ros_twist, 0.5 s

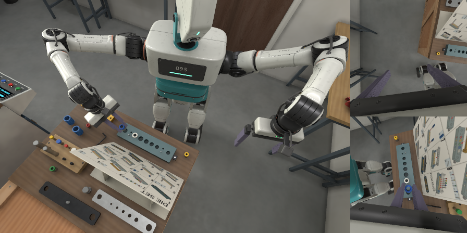R 380 -228 161, -2 33 -94, 83 -52 -20, 25. L 407 330 298, 0 0 -100, 0 -100 0, 128. Base. Camera 678 58 910, -47 -6 -88, -19 98 4

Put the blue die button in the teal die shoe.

right_twist: {linear: {x: 0.000, y: 0.128, z: -0.147}, angular: {x: 0.06, y: 0.12, z: 0.49}}
right_gripper: {position: 0.000}
left_twist: {linear: {x: 0.000, y: 0.000, z: 0.000}, angular: {x: 0.00, y: 0.00, z: 0.00}}
left_gripper: {position: 0.128}
cmd_vel: {linear: {x: 0.000, y: 0.000}, angular: {z: 0.000}}
